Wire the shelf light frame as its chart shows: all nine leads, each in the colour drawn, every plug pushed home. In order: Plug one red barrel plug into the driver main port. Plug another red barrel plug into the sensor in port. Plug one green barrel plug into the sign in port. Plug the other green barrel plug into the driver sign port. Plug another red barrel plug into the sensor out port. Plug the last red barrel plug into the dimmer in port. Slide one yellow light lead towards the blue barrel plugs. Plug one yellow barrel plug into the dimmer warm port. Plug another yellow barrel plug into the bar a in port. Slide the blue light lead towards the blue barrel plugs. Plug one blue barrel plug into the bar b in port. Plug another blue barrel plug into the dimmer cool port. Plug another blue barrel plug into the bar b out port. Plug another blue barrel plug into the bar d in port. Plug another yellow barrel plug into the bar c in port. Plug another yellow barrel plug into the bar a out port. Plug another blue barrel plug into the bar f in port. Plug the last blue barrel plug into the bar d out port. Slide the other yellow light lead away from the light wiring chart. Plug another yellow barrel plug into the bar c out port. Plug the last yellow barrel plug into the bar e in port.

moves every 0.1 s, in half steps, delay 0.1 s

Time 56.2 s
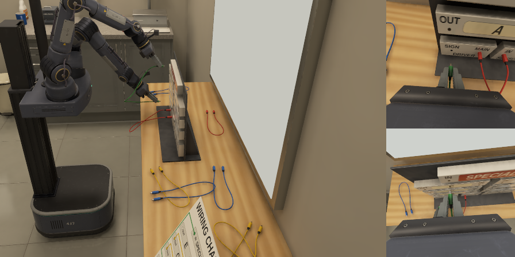C532 R469667676557582507512500401010e378579635 L462728696570571509512500401010e379623674

L526506503
R502500500 L522502503
L512498503
L504498502
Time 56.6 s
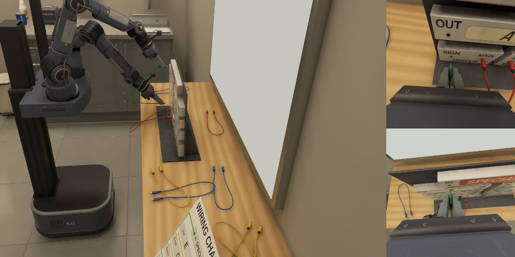C532 R472667676558581507512500401010e380580636 L468731697570571509512500401010e384626676

hold
hold
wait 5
R506498503 L506498503500498500500
R514498504500498500500 L516498504
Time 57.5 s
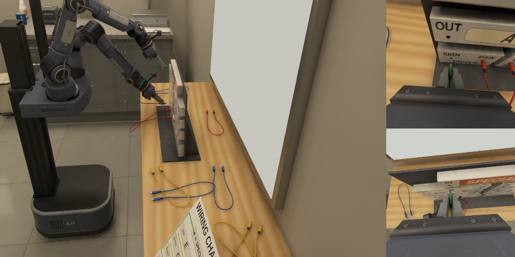C532 R472667676558581507512500401010e380580636 L469731697570571509512500401010e384626676

R516498504 L518498504
R516498504 L516498504
R514498504 L514498504
R514498504 L512498503
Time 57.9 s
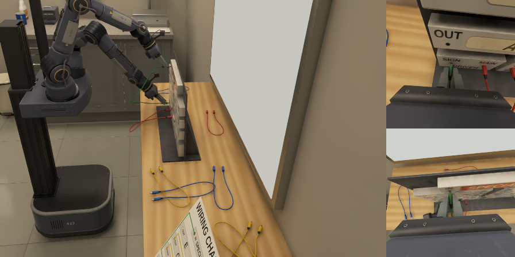C532 R476667677557582508513501401010e383581636 L473731698569571509513500401010e386627678

R516496504 L510498503
R518496504
R522494505500500496500 L508498501
R524494503 L508498501
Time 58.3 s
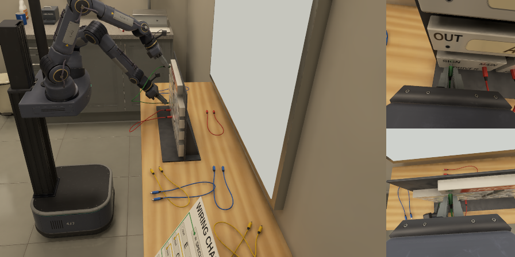C532 R477667677556582508513500401010e385583637 L474731698569572509513500401010e388627679

R520494502 L512498501
L516496502
R512494503 L520496502
R504496500 L522496503
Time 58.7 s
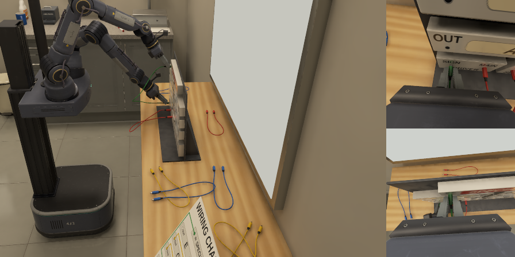C532 R478667677556583508513500401010e386583637 L475731698569572509513501401010e388627679

R500496500 L520494502
R498496500 L514494502
hold
L514494502
hold
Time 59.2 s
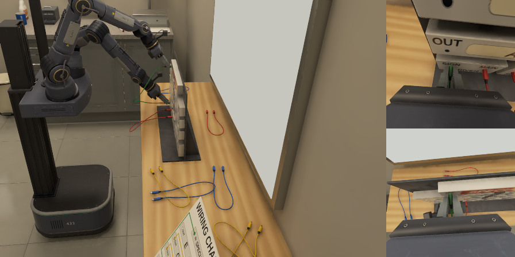C532 R478667677557582508513501401010e385583637 L476731698568573509513501401010e389627681

hold
R498496502 L508494501499500496500
L504496500500500498500
R496498501 L500498502
R494498501 L496498501500500498500
L494498501
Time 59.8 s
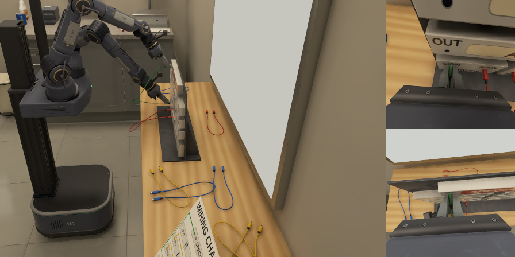C532 R478667677558581508513501401010e385583637 L476731698568573509513501401010e389626681

hold
hold
R494498501500500500520 L494498499500500502540
L494498499500500502540
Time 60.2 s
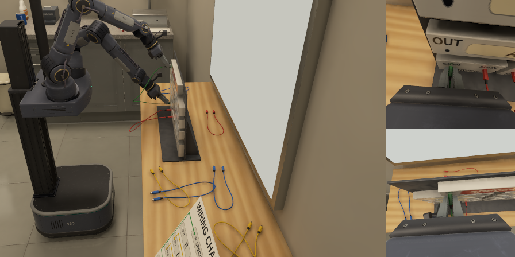C532 R478667677558581508513500401010e385582637 L476731698568572509513500401010e389626680

L494498501500500500540
L494498501500500500540
L498498500500500500528
L500500500
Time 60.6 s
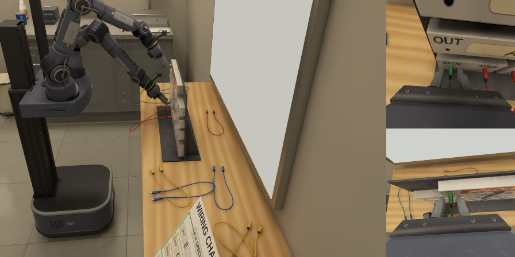C532 R478667677558581508513501401030e384582637 L476731698568573509513500401040e389626681

hold
hold
R496496501 L488492500
R492494501 L472482499
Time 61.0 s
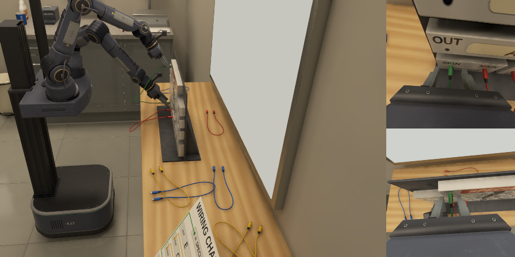C532 R478667677558581508513501401030e384582637 L476731698568573509513501401054e389626681

R486492500 L458472495
R484490498 L448464496
R482490498 L439450500
R482490500 L432436510500502504500
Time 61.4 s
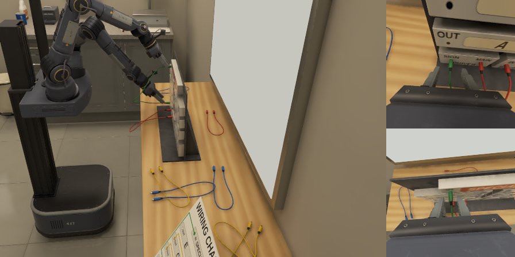C532 R476666677558581508513501401030e383581636 L468726697568573509513500401054e383620678

R482488502 L457444539499506510500
R482486502 L508474580498510516500
R484488502 L540498612500516518500
R484488500 L538500630500522516500
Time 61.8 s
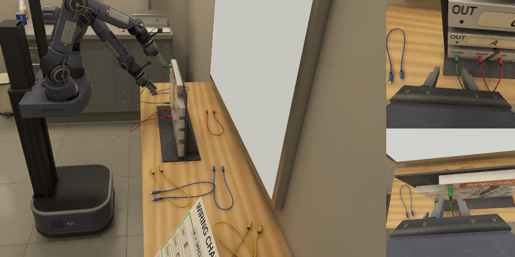C532 R472664676558581508513501401030e380580635 L460716705564577506509500400054e382605692

R478484499 L519496625499526512500
R474482499 L507492618499526508500
R476482499 L503492607499524506500
R476482497 L499494601501524506500
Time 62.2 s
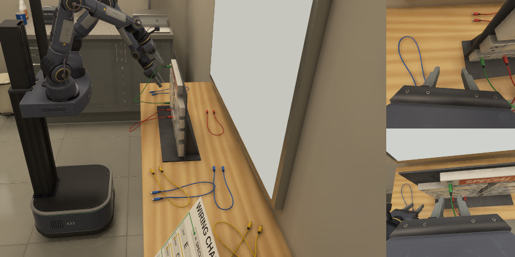C532 R469662676558581508513501401030e376579632 L466716728556582496493500400054e394599735

R476482497 L500496595501522504500
R476482497 L498496598501522504500
R474480497 L497494606499524506500e448552655
R474480497 L496494614499526506500
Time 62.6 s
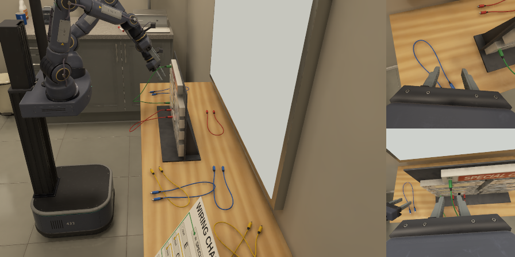C532 R465658676558581508513500401030e372578629 L466715749552585488476501403054e388604772

R476482495 L495494620499528506500
R478484495 L496494627501530504500
R480484498 L497494625503530504500
R484488496 L496494616503528504500
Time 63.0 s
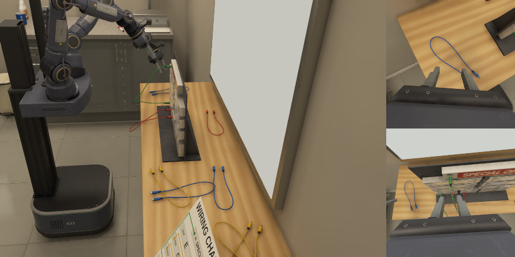C532 R459654675558581508513500401030e367577626 L465714778544587478455500411054e375618797

R488492497 L497494588501522504500
R492494497 L497496558502514502500
L499498528502508500500
hold
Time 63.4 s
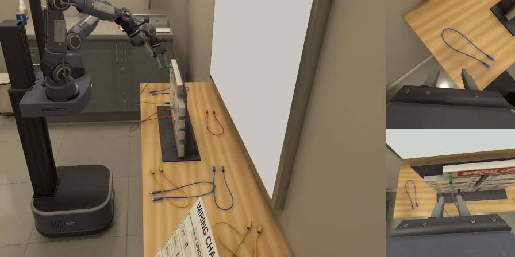C532 R457652675558581508513500401030e366576624 L465713798537589472441499420054e372628804

hold
L498498498
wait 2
R497498496
R499498494 L500496496
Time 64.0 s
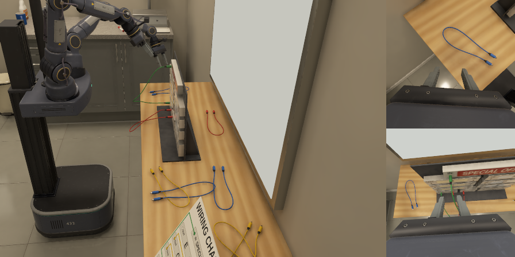C532 R457652675558581508513500401030e366576624 L465713799537589472440500420054e372629805

R499500494
hold
hold
hold
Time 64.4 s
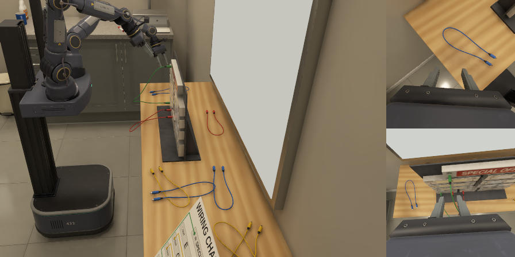C532 R457652674558581508513500401030e365576624 L465713799537589472440500420054e373628804

B500501498
B501503491
B502506479
B503510468
B504513457
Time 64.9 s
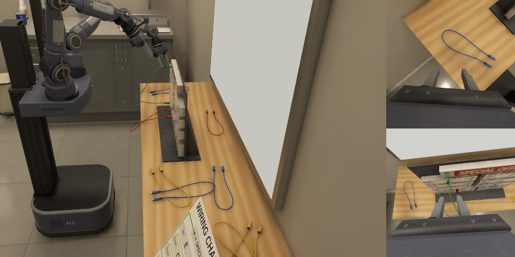C532 R457652672558581506510500400030e364576624 L468713796536589471437500422054e376628804

B505516447
B506519438
B507521433
B507523426
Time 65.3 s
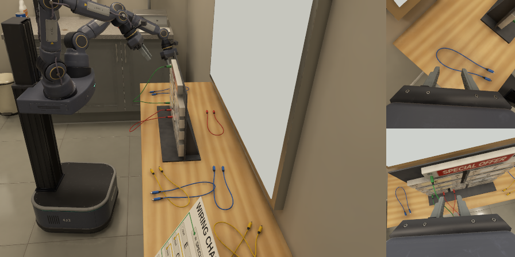C532 R455652661558581499497500400030e356576626 L483713783532589467428500431054e395628802

B508523423
B508524419
B508524420
B508524423
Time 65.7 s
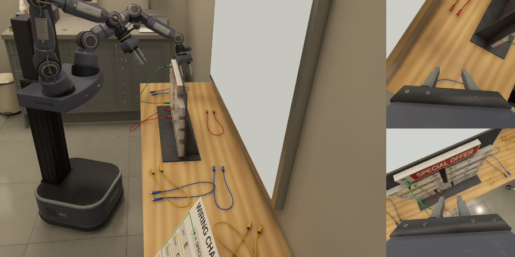C532 R448652640556581484472500404030e344576630 L505713752522589460413500451054e423628793

B508523425
B507521431
B506519439
B505517446
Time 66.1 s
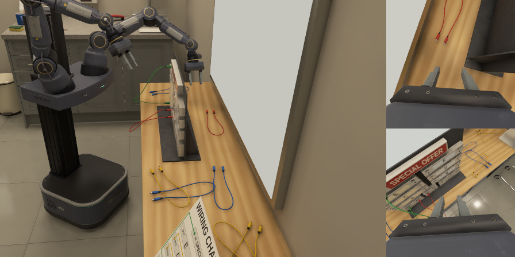C532 R440652626552581474454500411030e335576638 L517713724514589456405500469054e447628779

B504513456
B503510467
B502506480
B501503491
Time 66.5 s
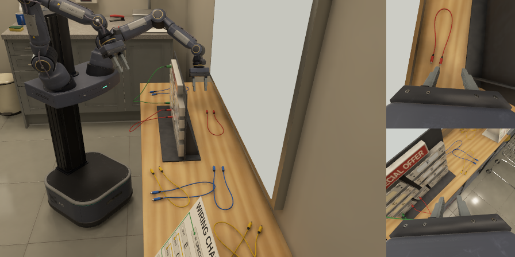C532 R430652616547581466441500419030e329576643 L523713700507589455401500484054e460628768

hold
L497498500
hold
hold
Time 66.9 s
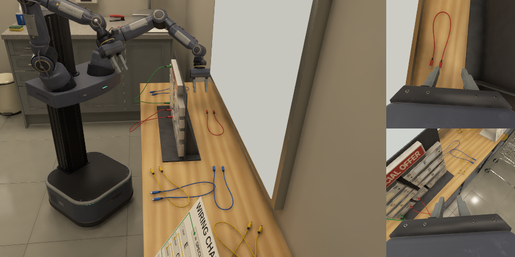C532 R429652615547581465439500420030e329576644 L523713698506589455401500486054e461628767

R498498501 L508514504493498500500
R498498504 L517532509488496501500
R499500506500498500500 L523550520494498499500
R500500503 L525558526503502498500
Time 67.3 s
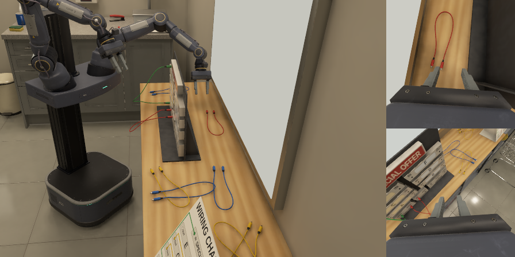C532 R430652616547581465440500420030e329576644 L526718699507587450401499484054e462633768

R498500501 L521552521509502498500
L514538512507500500500
L507516502504500499500
hold
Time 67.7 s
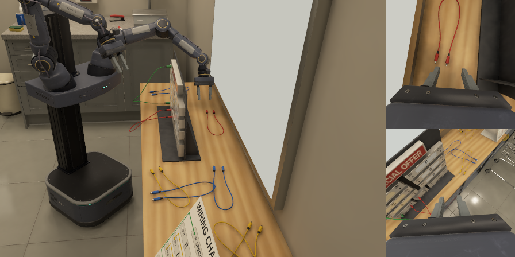C532 R430652616547581465440500420030e329576644 L530728703507589454401500485054e465641766

hold
hold
L497512490500504500500
L499528478500510500500
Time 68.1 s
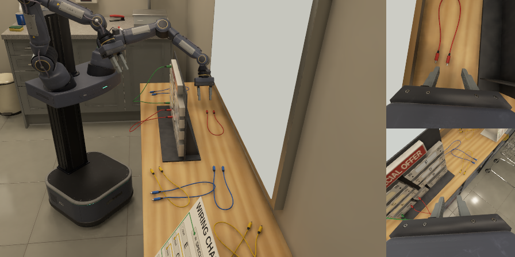C532 R430652616547581465440500420030e329576644 L530728703507589455401500486054e465642766

L500542470500514500500
L500544470502516499500
L498540474502512499500
L499528483500506500500
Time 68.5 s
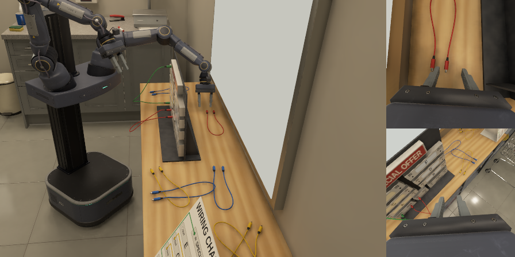C532 R430652616547581465440500420030e329576644 L531737697502589455400500496054e468650760

L499522488499504498500
L498518494499502498460
L498510497500500500460
L499502498500500500460
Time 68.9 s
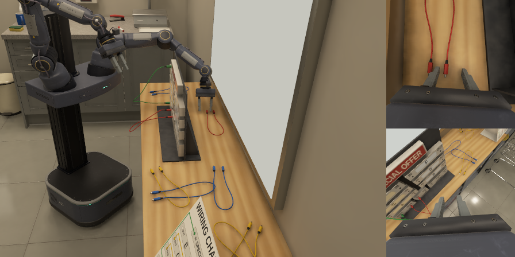C532 R430652616547581465440500420030e329576644 L531742695501589454400500498054e469655757

L497498500
hold
hold
hold
L497498500500500500460
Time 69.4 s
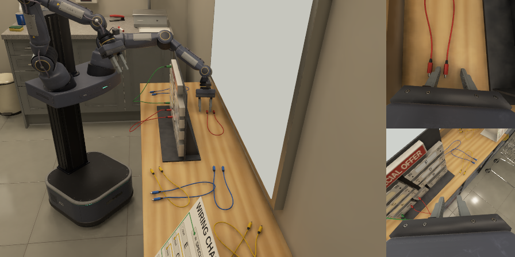C532 R430652616547581465440500420030e329576644 L531743695501589454400500499041e469656756

L497498500500500500473
hold
L498494501
L497480512
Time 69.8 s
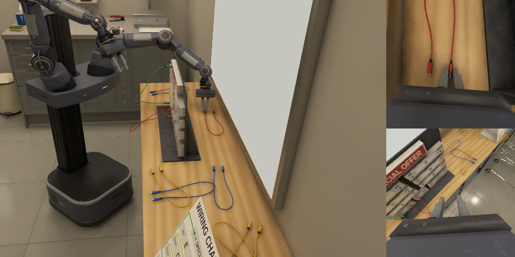C532 R430652616547581465440500420030e329576644 L531743695501589454400500499010e469656756

L494464525
L491450535502498499500
L489446539
L489446544500496500500
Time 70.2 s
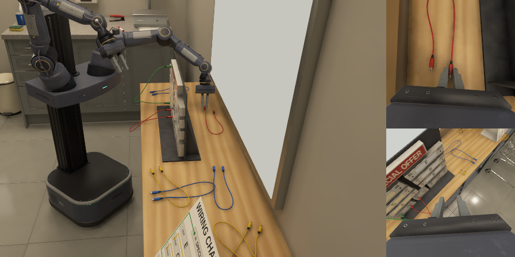C532 R430652616547581465440500420030e329576644 L530736699501589455400500498010e468650761

L485448547500494500500
L480444559501490502500
L474442568501486502500
L473440574503484500500
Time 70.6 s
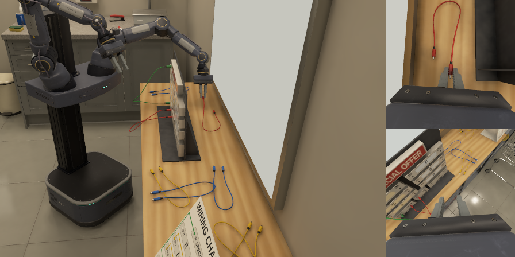C532 R430652616547581465440500420030e329576644 L527725710504589455400500493010e463638771

L473438576503484500500e456440554
R497498500 L472438575501484502500
L473440574501484502500
L472440572503484500500
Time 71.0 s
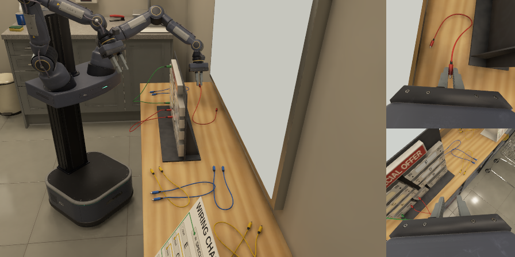C532 R430652616547581465440500420030e329576644 L522712726509590457402500481010e453624782

L468442570503484500500
L461440571503484500500
L456440567501488502500
L452440562501490502500
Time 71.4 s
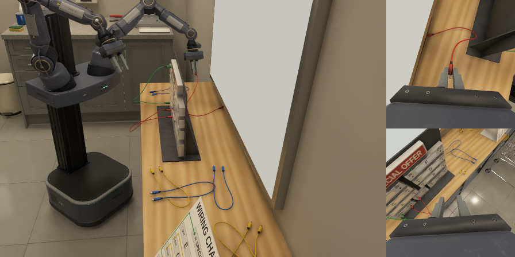C532 R430652616547581465440500420030e329576644 L515700742514591461405501469010e441611788

L448440560502488503500
L445438560504488502500
L445440560503490500500
L447442559501490502500
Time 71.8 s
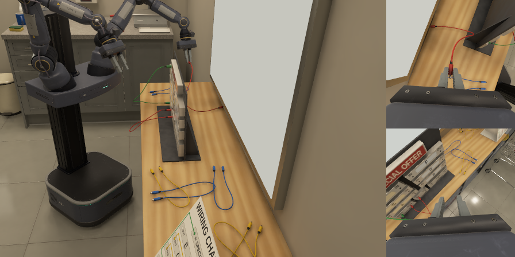C532 R430652616547581465440500420030e329576644 L504687755516592464408500460010e426598789

L446440561502490503500
L447442559502490503500
L445442563503490500500
L438446568503490500500
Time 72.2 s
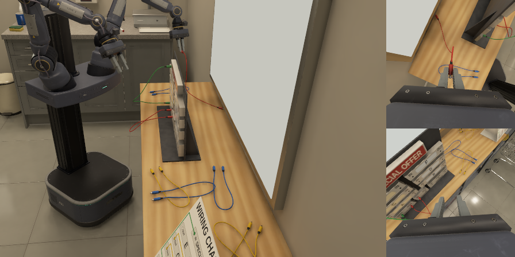C532 R430652616547581465440500420030e330576644 L493675768518593467412500453010e412587783

L430448576501490502500
L422454583501488502500
L414456589502488503500
L411456591502490503500
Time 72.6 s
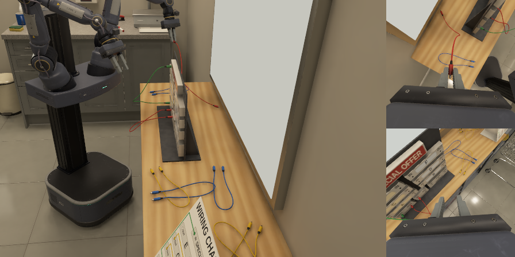C532 R430652616547581465440500420030e330576644 L479665783520593469416501446010e403579770

L416458590501490502500
L417460589501490502500
L424464579502490503500
L441472561502492503500
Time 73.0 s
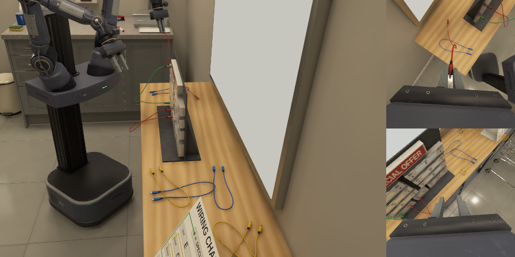C532 R430652616547581465440500420030e330576644 L461656802521594472420500440010e401576762

L462482539501496502500
L482492519
hold
hold
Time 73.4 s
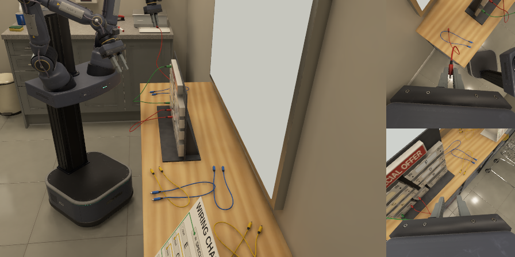C532 R430652616547581465440500420030e330576644 L453651812521594474422500437010e401577762

hold
hold
hold
L499500498
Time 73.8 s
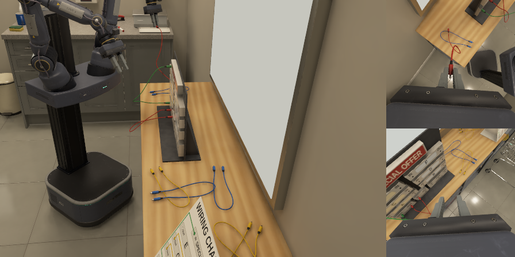C532 R430652616547581465440500420030e330576644 L453651812521594474422500437010e401577762

hold
hold
hold
hold
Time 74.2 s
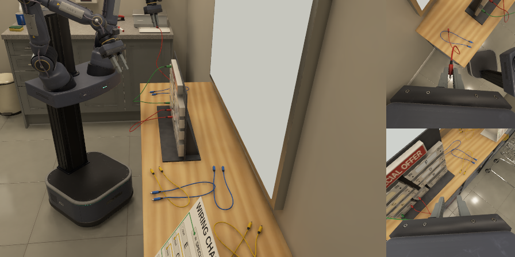C532 R430652616547581465440500420030e330576644 L453652812521594474422500437010e401577762

hold
hold
hold
L493506488500510500500
L492514473499524498500
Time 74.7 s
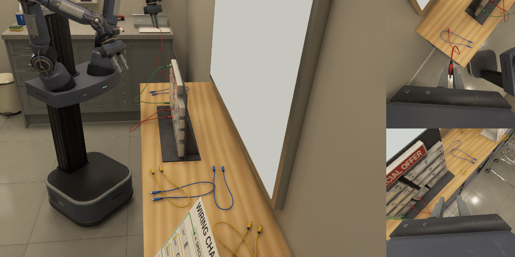C532 R430652616547581465440500420030e330576644 L453652812521594474422500437010e401577762

L489524456499542498500
L486532445499552498500
L484536437496560498500
L483538435496562498500
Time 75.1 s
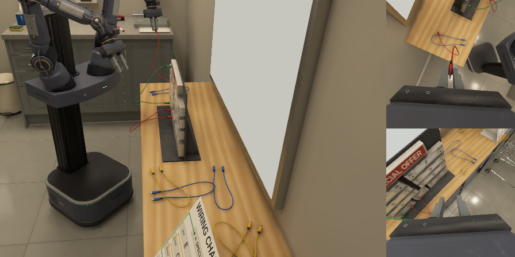C532 R430652616547581465440500420030e330576644 L451657803514594469408500460010e401576761

L485540438497562500500
L490542437497564500500
L494544444496562501500
L497550444496564501500
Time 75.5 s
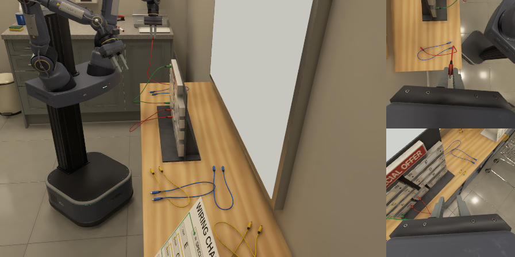C532 R430652616547581465440500420030e330576644 L449666790498593463400500506010e400576762

L501552446498562501500
L503552448498560501500
L504554446497562502500
L507554447496562501500
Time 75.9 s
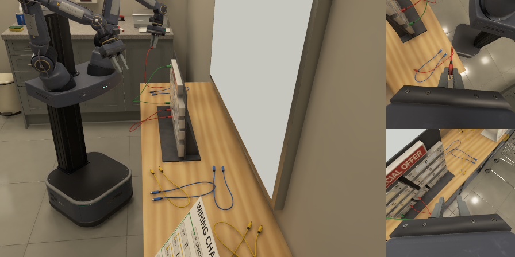C532 R430652616547581465440500420030e330576644 L449677778480592466414500551010e403579770

L514560446497562500500
L518564448498560501500
L525568448500556503500
L532568450498552501500
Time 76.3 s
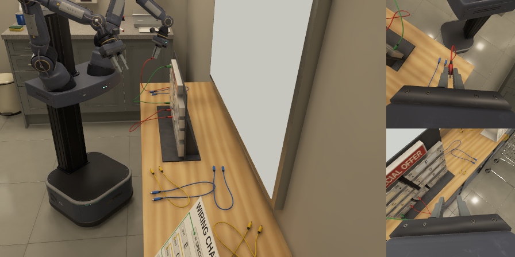C532 R430652616547581465440500420030e330576644 L452691766465591477446500584010e413587781

L535570450498550501500
L536568455500546500500
L541566458500542500500
L546562462500536500500
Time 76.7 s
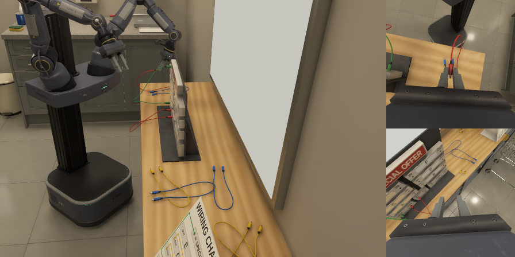C532 R430652616547581465440500420030e330576644 L460706756457590492480500598010e432602787

L550556467500530500500
L556556467500526500500
L555554470500522500500
L554552471500518500500
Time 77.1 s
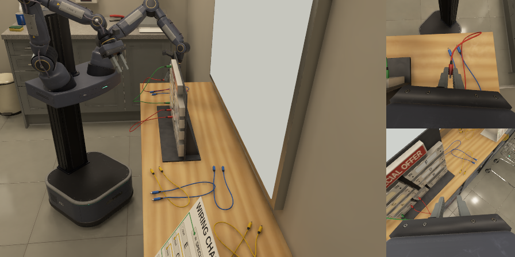C532 R430652616547581465440500420030e329576644 L472719749455589502504500600010e449617783

L549550475500514500500
L547548479500510500500
L542552483502508499500
L536556485500506497500
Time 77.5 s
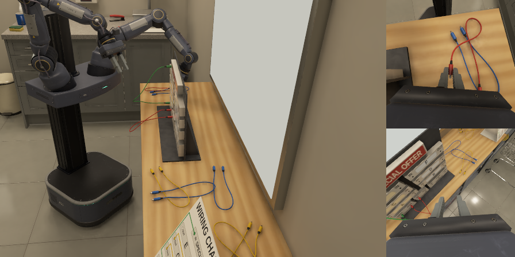C532 R430652616547581465440500420030e329576644 L483730743455589507515500599010e459631776

L524554492
L512542496
L504522499
hold
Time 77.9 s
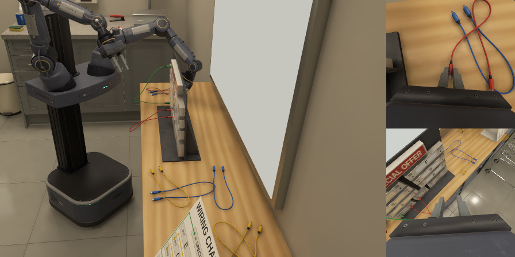C532 R430652616547581465440500420030e329576644 L489742741455589508518500598010e464642772

hold
L497498500
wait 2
L497498500500500500520
hold
